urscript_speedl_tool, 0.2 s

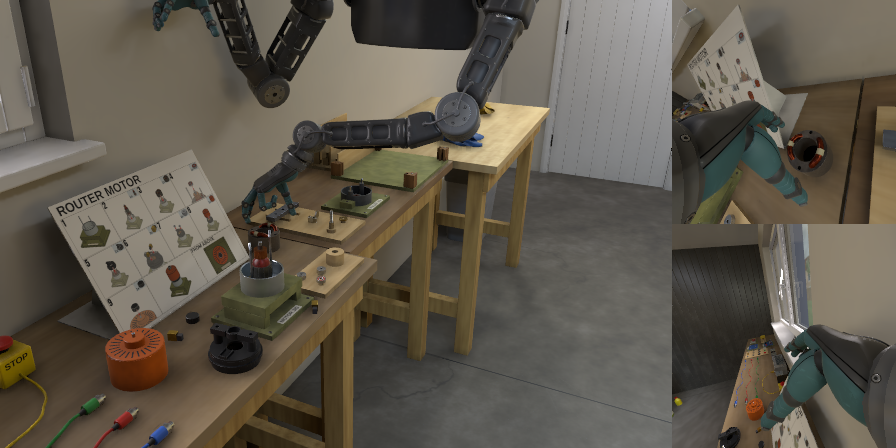R -315 147 1404, 20 66 -72, -82 -29 -49, 96, tips 15 -12 123, 21 106 124, 4 106 125, -13 107 122. L -169 610 1461, 0 100 0, 95 0 32, 96, tips 16 12 123, 24 -105 124, 7 -106 125, -10 -40 66. Base. Camera 1548, 0 40 92, 100 1 0

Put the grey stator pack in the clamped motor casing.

speedl(in_tool([0.000, 0.000, 0.000, 0.00, 0.00, 0.00]), a=5) # right
rq_move(0) # right
set_thumb([0.000, 0.000, 0.000]) # right
set_index([0.000, 0.000, 0.000]) # right
set_middle([0.000, 0.000, 0.000]) # right
set_ring([0.000, 0.000, 0.000]) # right
speedl(in_tool([0.067, -0.046, -0.001, -0.01, 0.03, 0.08]), a=5) # left
rq_move(0) # left
set_thumb([0.000, 0.000, 0.000]) # left
set_index([0.000, 0.000, 0.000]) # left
set_middle([0.000, 0.000, 0.000]) # left
set_ring([0.000, 0.000, 0.000]) # left
set_base([0.000, 0.000, 0.00])
